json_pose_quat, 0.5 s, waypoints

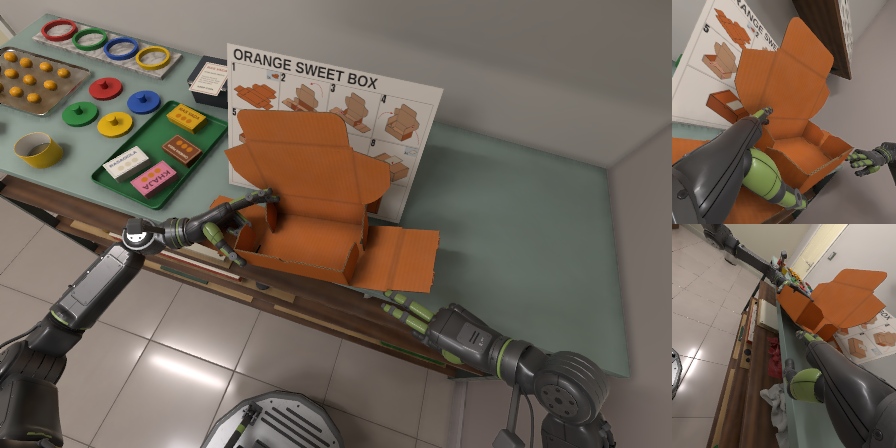R 464 -115 919, 3 17 -99, 17 97 17, 60, tips 24 75 101, 27 144 97, 4 157 96, -10 37 59, -21 38 54. L 471 266 923, 5 -99 -13, -97 -1 -25, 96, tips 15 7 124, 27 -144 97, 2 -142 113, -10 -37 59, -21 -38 54. Base. Camera 299 24 1510, 43 18 -89, 49 -87 6
{"right": {"position": [0.464, -0.115, 0.919], "rotation": [0.010, 0.085, 0.993, 0.084], "gripper": 0.060, "thumb": [0.024, 0.075, 0.101], "index": [0.027, 0.144, 0.097], "middle": [0.004, 0.157, 0.096], "ring": [-0.010, 0.037, 0.059], "little": [-0.021, 0.038, 0.054]}, "left": {"position": [0.471, 0.266, 0.923], "rotation": [0.391, 0.475, -0.584, 0.529], "gripper": 0.096, "thumb": [0.015, 0.007, 0.124], "index": [0.027, -0.144, 0.097], "middle": [0.002, -0.142, 0.113], "ring": [-0.010, -0.037, 0.059], "little": [-0.021, -0.038, 0.054]}, "base": [0.000, 0.000, 0.000]}

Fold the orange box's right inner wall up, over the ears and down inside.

{"right": {"position": [0.465, -0.115, 0.919], "gripper": 0.056, "thumb": [0.024, 0.075, 0.102], "index": [0.026, 0.144, 0.096], "middle": [0.005, 0.150, 0.107], "ring": [-0.010, 0.038, 0.059], "little": [-0.021, 0.038, 0.055]}, "left": {"position": [0.472, 0.265, 0.920], "rotation": [0.402, 0.478, -0.579, 0.524], "thumb": [0.013, 0.002, 0.125], "middle": [-0.009, -0.132, 0.119], "ring": [-0.010, -0.037, 0.058], "little": [-0.021, -0.038, 0.055]}}
